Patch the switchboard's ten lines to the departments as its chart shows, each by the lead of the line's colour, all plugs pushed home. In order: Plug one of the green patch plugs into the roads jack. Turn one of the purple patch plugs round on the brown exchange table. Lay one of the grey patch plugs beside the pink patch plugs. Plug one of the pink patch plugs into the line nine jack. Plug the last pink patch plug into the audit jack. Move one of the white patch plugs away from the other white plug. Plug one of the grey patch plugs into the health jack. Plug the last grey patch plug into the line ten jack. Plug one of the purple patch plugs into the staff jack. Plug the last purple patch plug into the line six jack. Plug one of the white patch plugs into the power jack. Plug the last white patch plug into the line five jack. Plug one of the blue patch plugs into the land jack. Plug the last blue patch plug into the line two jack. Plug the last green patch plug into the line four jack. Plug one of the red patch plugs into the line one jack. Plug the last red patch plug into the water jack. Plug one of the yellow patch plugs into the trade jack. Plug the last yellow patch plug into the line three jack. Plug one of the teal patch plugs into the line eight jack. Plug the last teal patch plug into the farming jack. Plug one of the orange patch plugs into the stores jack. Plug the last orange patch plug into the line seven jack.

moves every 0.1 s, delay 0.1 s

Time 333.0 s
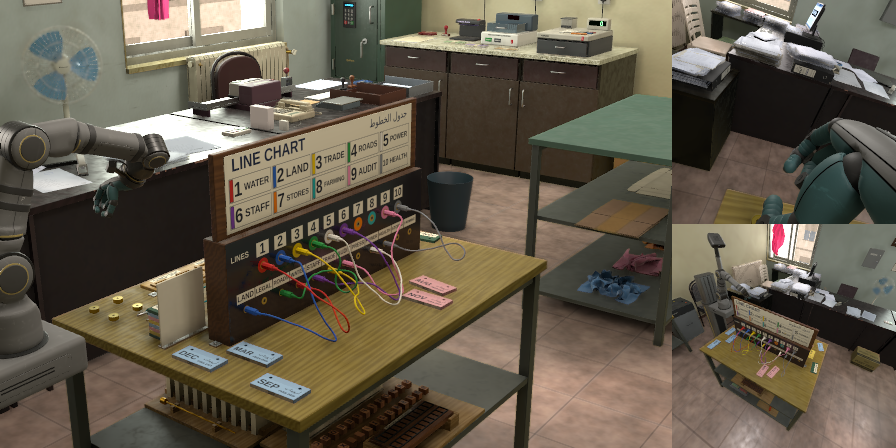C519 R361671758464589473440500580015t514520590i514559592m505536562e344612699

R532546526500497500500
R533546526500497500500
R533547526500497500500
R533547526500497500500
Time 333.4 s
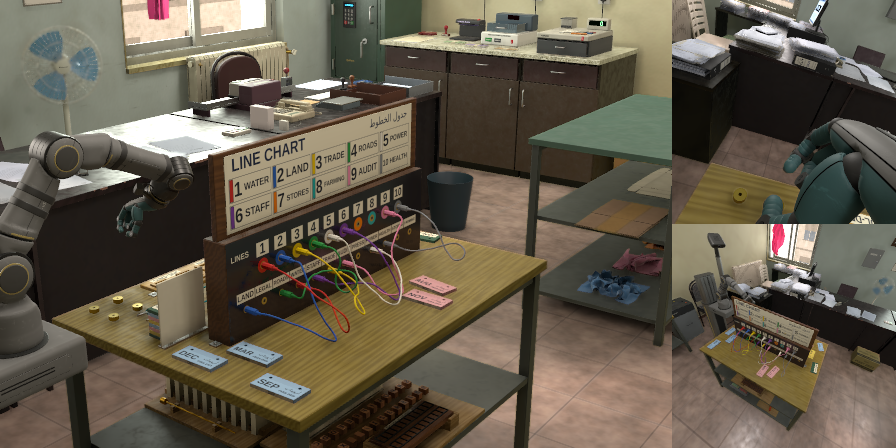C519 R372688767464588471437500578015t514520590i514559592m505536562e357624712

R532547526
R530545524500498500500
R527544521500498500500
R521543515500498500500
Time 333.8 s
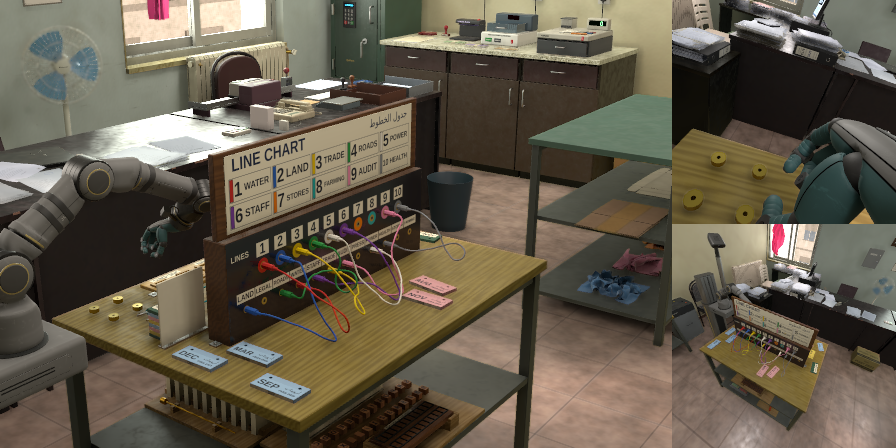C519 R383704776464588469435500576015t514520590i514559592m505536562e368642722

R514542510
R505539503501499499500
R499536499
R495530495e504506499
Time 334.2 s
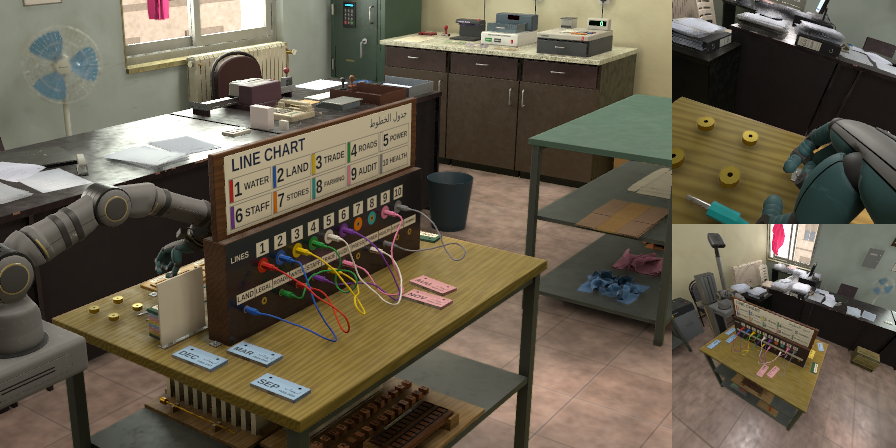C519 R388719779465588468433500574015t514520590i514559592m505536562e371653726

R495525495
R496518495
R497512497
R498506498
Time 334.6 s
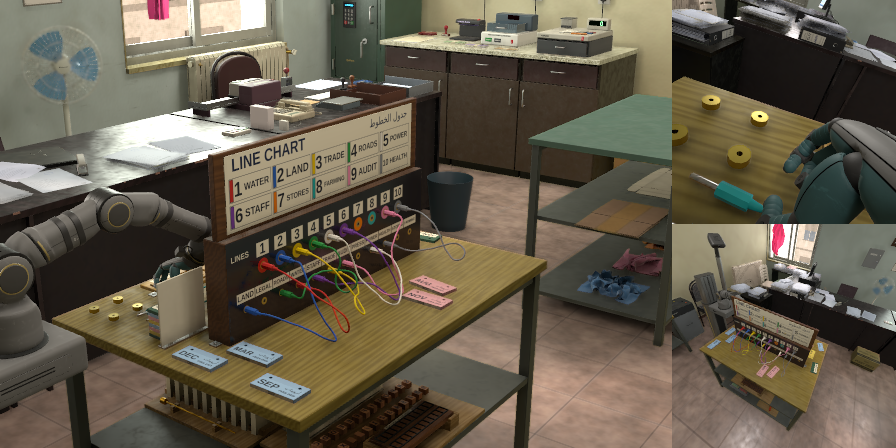C519 R386728778465588469433500574015t514520590i514559592m505536562e372654725

hold
hold
hold
R497503496
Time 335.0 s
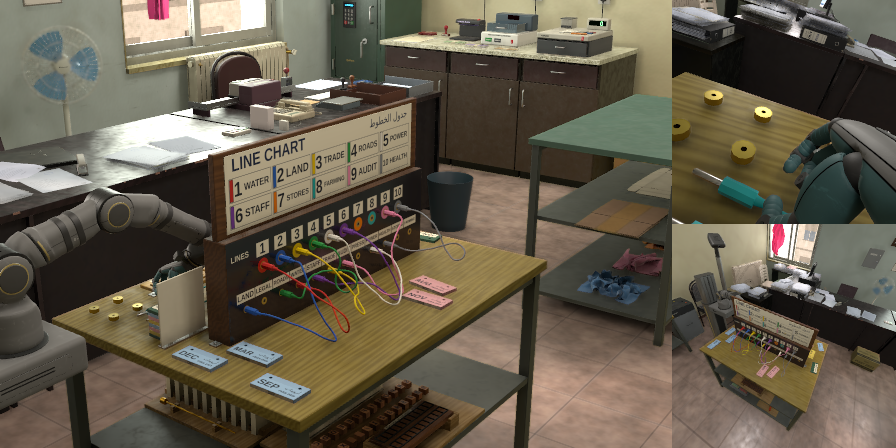C519 R385729778465588469433500574015t514520590i514559592m505536562e372654725

R493508493
R489512490500500501500
R488514491
R490513495
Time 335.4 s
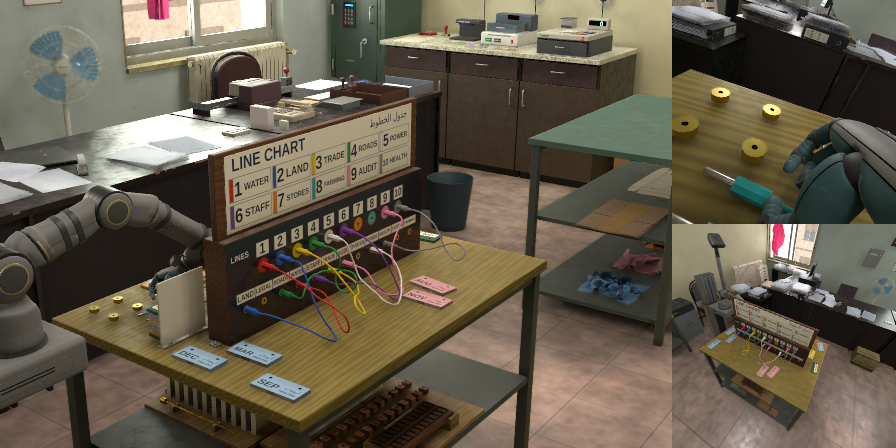C519 R382733775465588469433500574015t514520590i514559592m505536562e371652725

R493511500
R496508502
R497506502
hold
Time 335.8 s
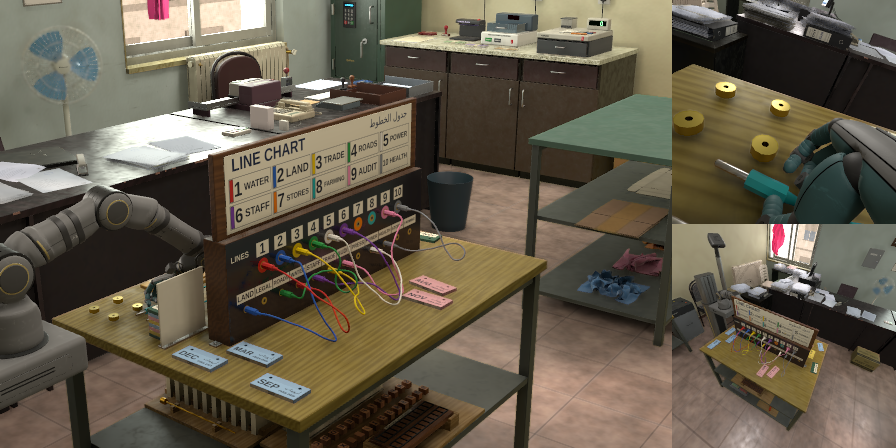C519 R380737775464588469433500574015t514520590i514559592m505536562e371653725

hold
hold
hold
Rt501505500i501495500
hold
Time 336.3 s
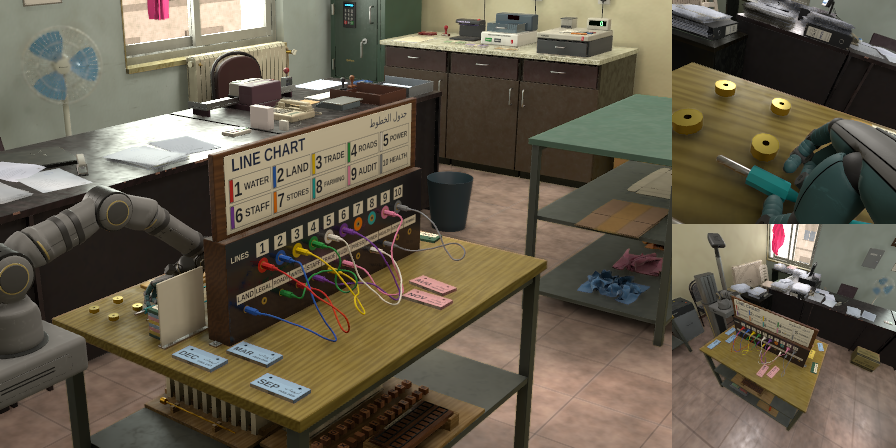C519 R380737775465588469433500574015t514520590i514559592m505536562e371653726

Ri501495500
Rt500502500i500495500
Rt500501500i500495500
Rt500501500i501495500
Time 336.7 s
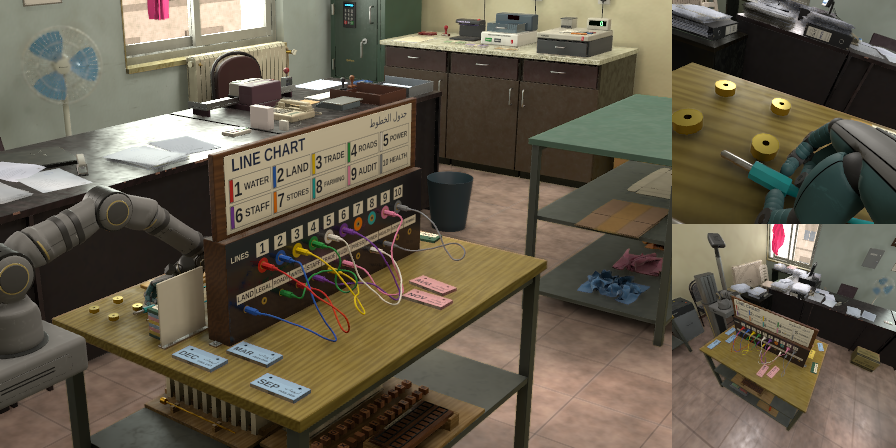C519 R380737775465588469433500574007t515525591i515552592m505536562e371653726

Rt500502500i501495500
Rt500504498i501495497
Rt502515491i503486490m500500498
Rt503524483i505479481m500500497
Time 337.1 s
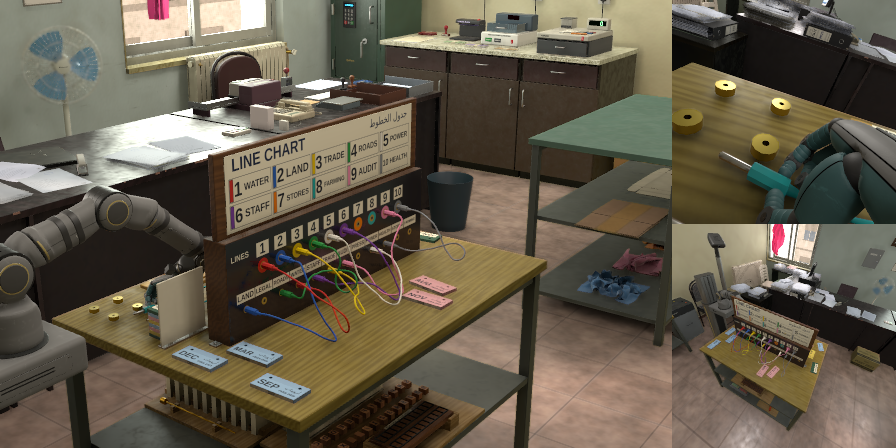C519 R380737775465588469433500574004t515526591i516549592m505536562e371653726

R501498499t504526482i506478481
R502496499t504526482i506476481m500500497
R503491499500499500500t504525483m500500497
R504485500
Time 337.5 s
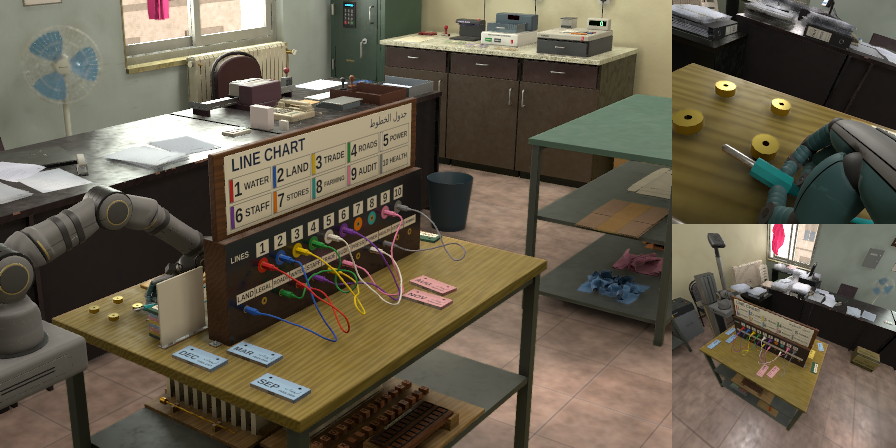C519 R380736775465588469433500574002t515528589i515549591m506536559e371653725

R504477500501500500500i506476480m500500497
R504468501502502501500
R503459501503505502500
R502451503503508503500t503525482m500500498
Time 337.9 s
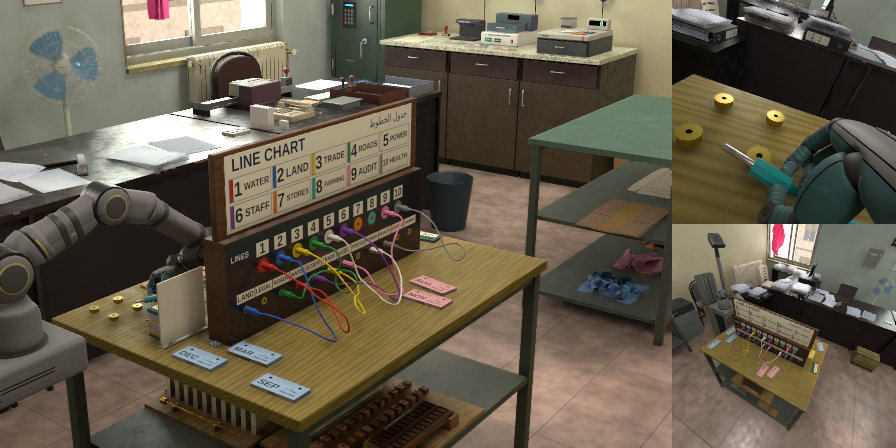C519 R382727775464588470434498575002t516528590i515549591m506536556e370647723

R500446504504511504500e494467482
R499442505505513505500e492466479
R499440505506514505500e490466478
R498440505506515505500m500501499e487468479
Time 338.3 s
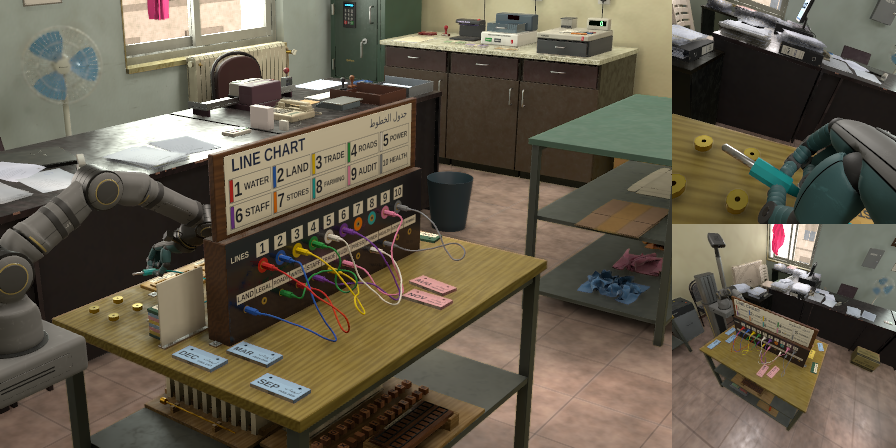C519 R381708777457588480445491583002t515528590i515549591m506536554e367635717

R498440505506515505500
R498440505506515505500
R497440504507515505500
R496441502508515505500
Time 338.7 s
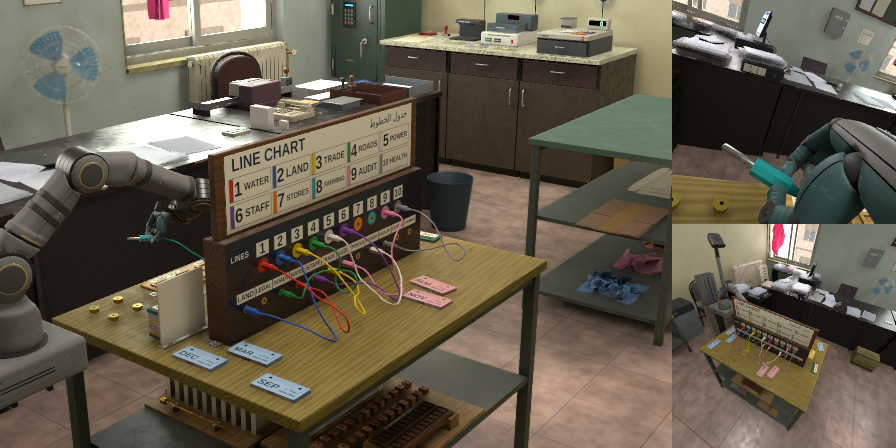C519 R380686779449586496462482591002t515528590i515549591m506537553e361624709

R495441500509516504500
R495442499510516504500
R494442498511516504500
R493443497511516504500
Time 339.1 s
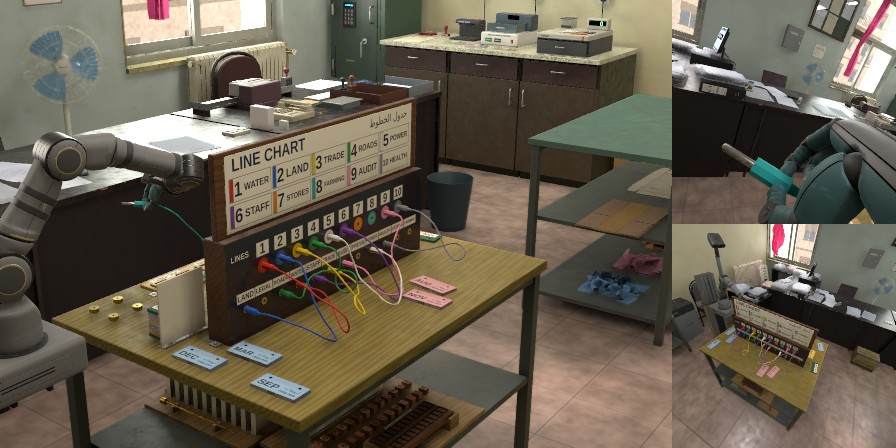C519 R378665780446583516482470594002t515528590i515549591m506537553e351615700

R493443497511517504500
R493444497511517504500
R493446497511516504500
R493448496511514503500
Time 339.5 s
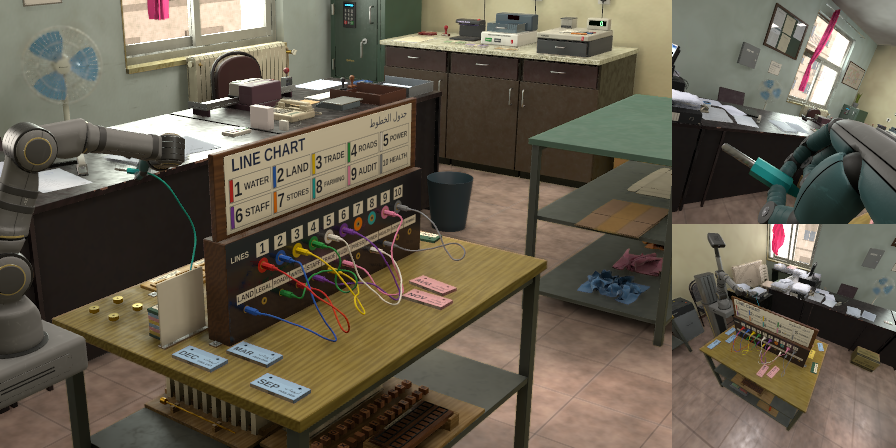C519 R376645780448577538503457590002t515528590i515549591m506537553e339609691

R493451496510512502500
R494455496509511502500
R495459496508509501500
R495461496507508501500
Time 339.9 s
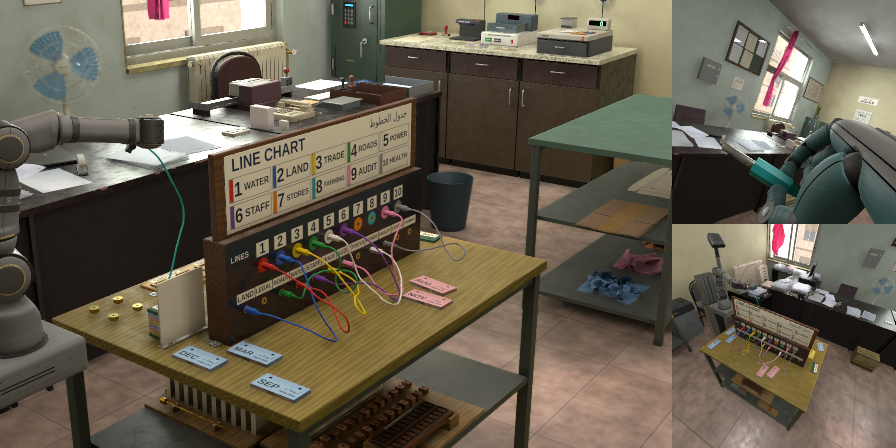C519 R373627779453570554518447583002t515528590i515549591m506537553e330608685

R495461496507508500500
R495462496507508500500
R496462496506507500500
R496461496506507500500
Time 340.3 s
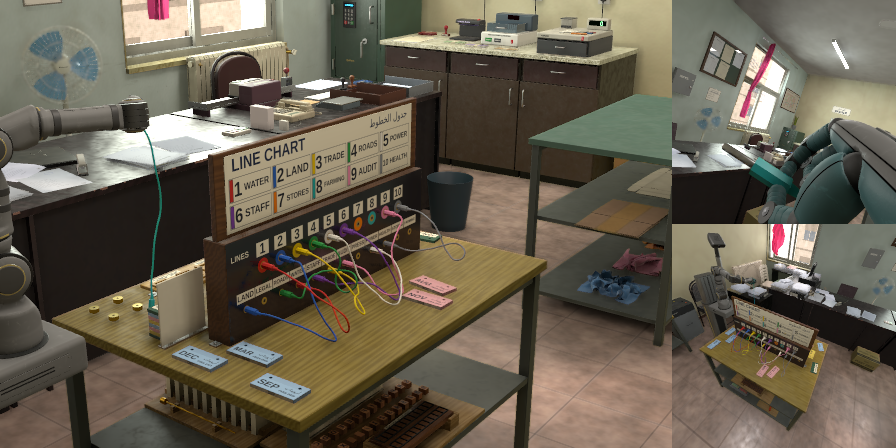C519 R372613778459565565525440576002t515528590i515549591m506537553e324607681

R497459496506506500500
R496458496505505500500
R497457496504504500500
R497455496504504500500
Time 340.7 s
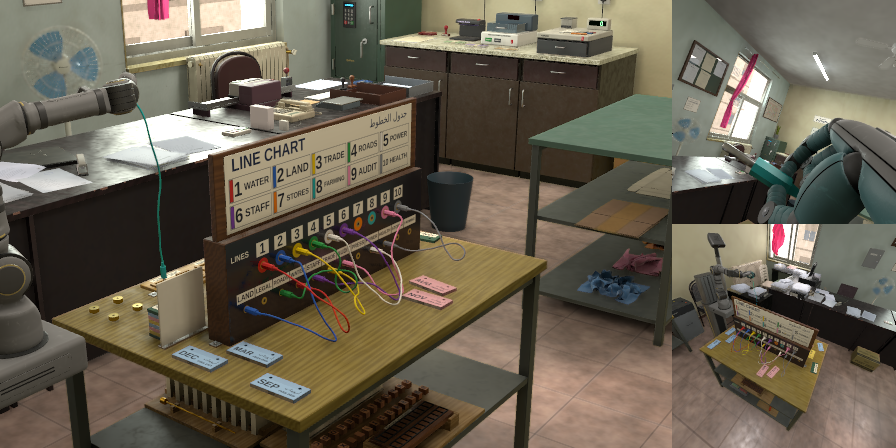C519 R370599777464560571531436570002t515528590i515549591m506537553e322608679

R498454495504504500500
R497454495504503499500
R498454495503503499500
R498455496503502500500
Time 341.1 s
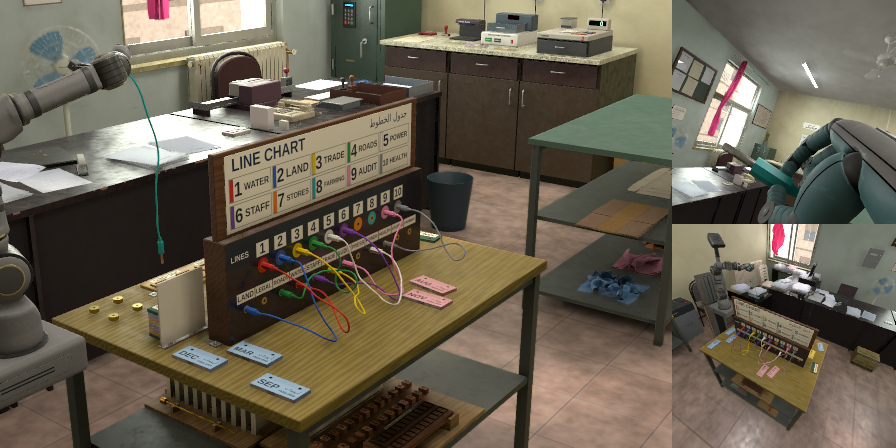C519 R369582775468557575533432566002t515528590i515549591m506537553e322608680

R498457496503502500500
R498463497503502500500
R498471497
R499479498502501500500
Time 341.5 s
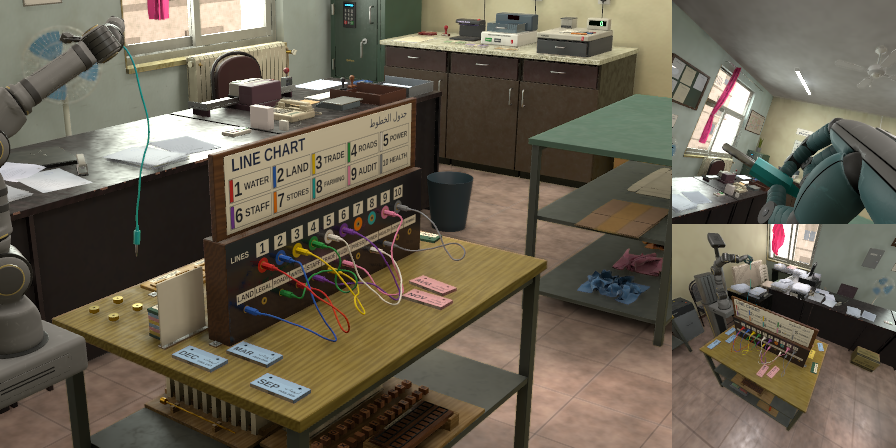C519 R368567774470555578535430563002t515528590i515549591m506537553e326607682

R500487499
R501494500501501500500
hold
hold
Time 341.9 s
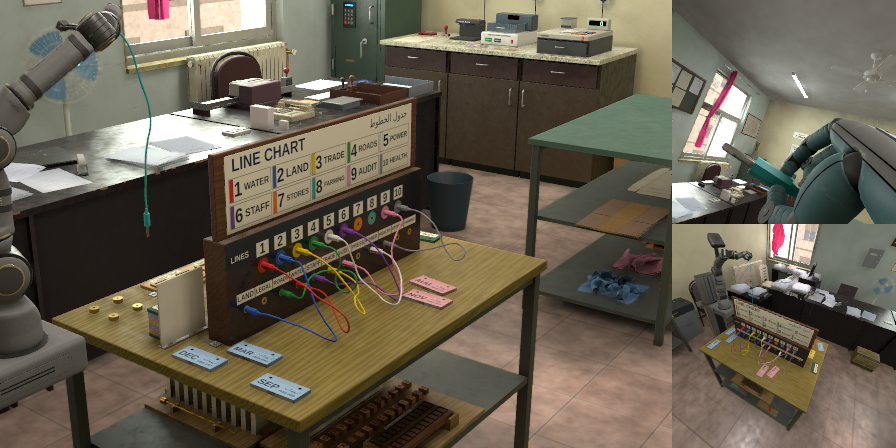C519 R368563773471554579535430562002t515528590i515549591m506537553e327607683

hold
hold
hold
R502500501
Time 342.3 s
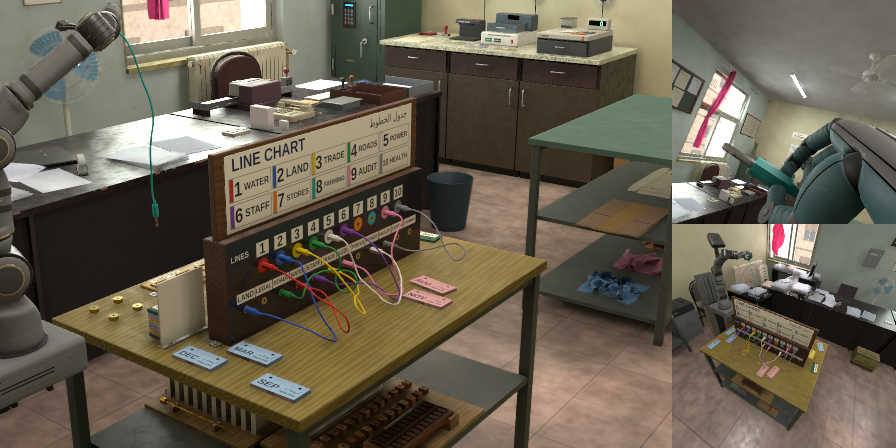C519 R367563773471554579535429561002t515528590i515549591m506537553e327607683

hold
hold
hold
R501500500
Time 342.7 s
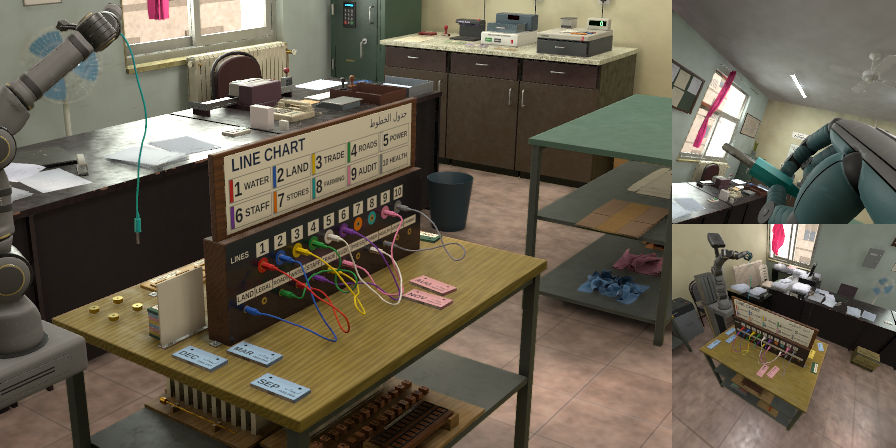C519 R368563773471554579535429561002t515528590i515549591m506537553e327607683

hold
hold
hold
hold
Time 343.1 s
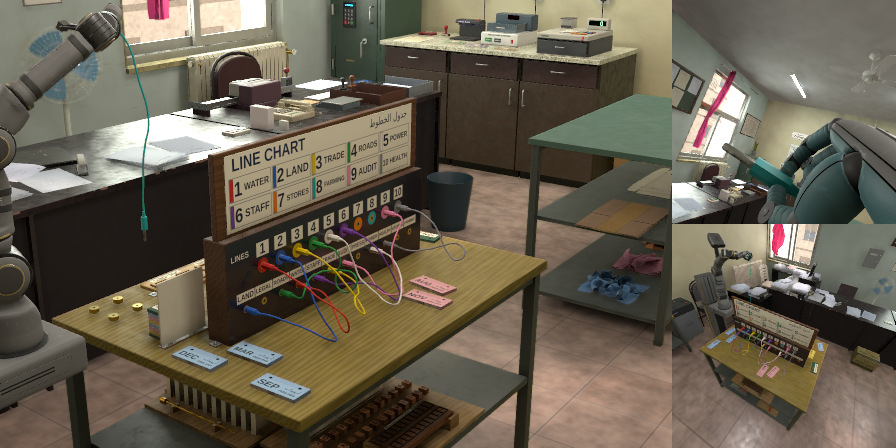C519 R368563773471554579535429561002t515528590i515549591m506537553e327607683

hold
hold
hold
hold
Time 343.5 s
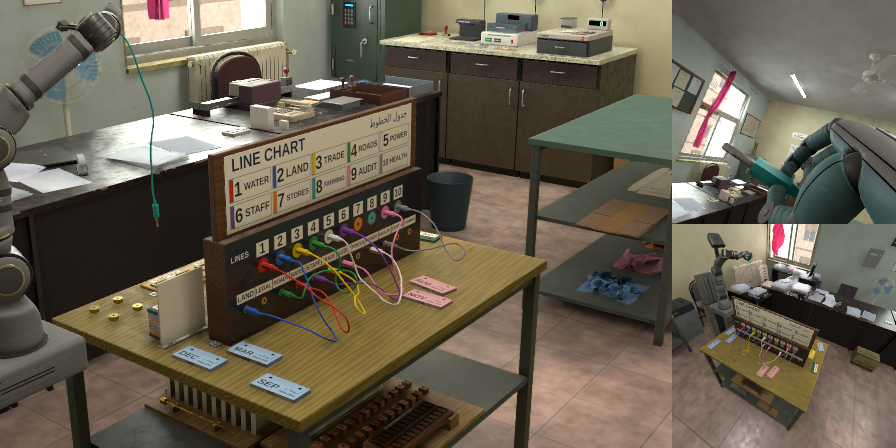C519 R368563773471554579535429561002t515528590i515549591m506537553e327607683

hold
hold
hold
hold
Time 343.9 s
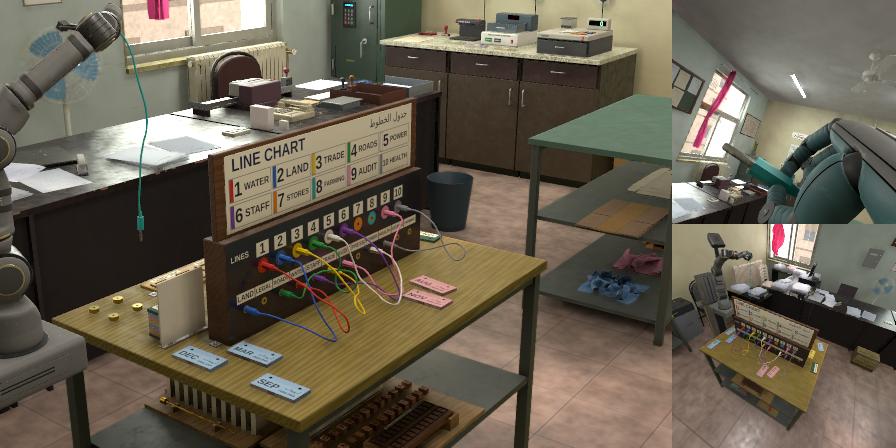C519 R368563773471554579535429561002t515528590i515549591m506537553e327607683

hold
hold
hold
hold
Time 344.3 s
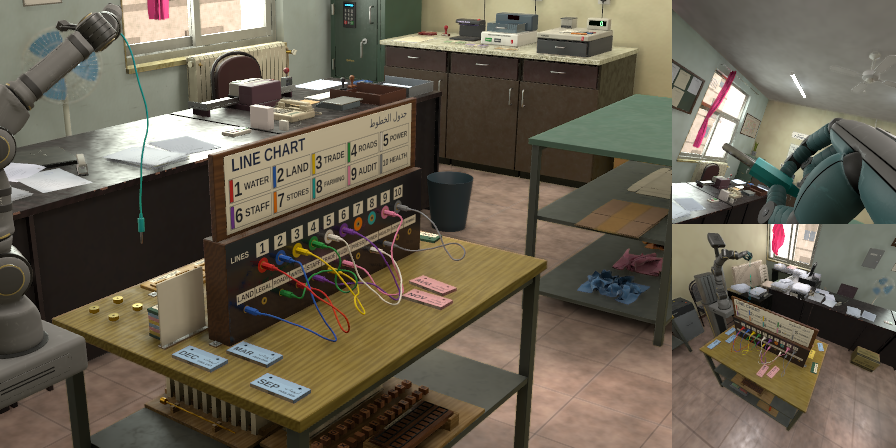C519 R368563773471554579535429561002t515528590i515549591m506537553e327607683

hold
hold
hold
hold
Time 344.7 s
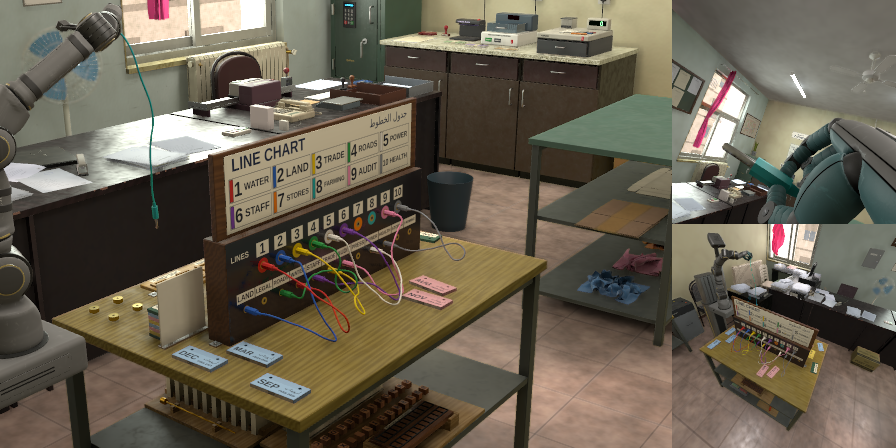C519 R368563773471554579535429561002t515528590i515549591m506537553e327607683

hold
hold
hold
hold
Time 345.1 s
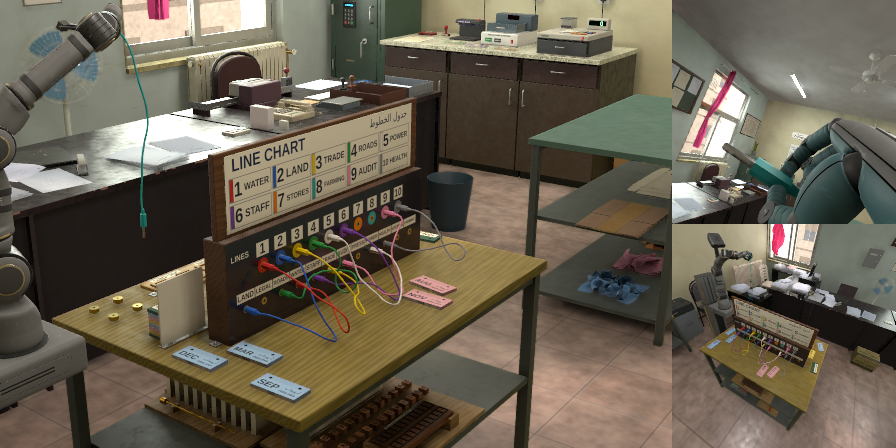C519 R368563773471554579535429561002t515528590i515549591m506537553e327607683

Rt503525483i506476479
hold
hold
hold
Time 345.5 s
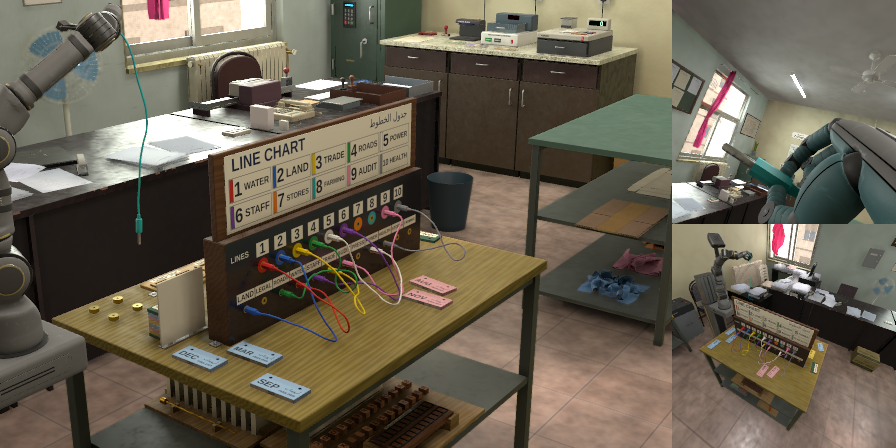C519 R368563773471554579535429561002t515528590i515549591m506537553e327607683

hold
hold
hold
hold
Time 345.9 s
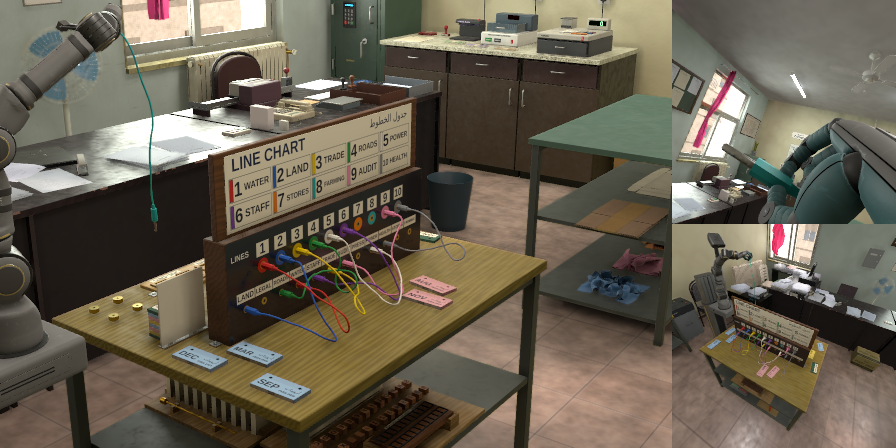C519 R368563773471554579535429561002t515528590i515549591m506537553e327607683

hold
hold
hold
hold
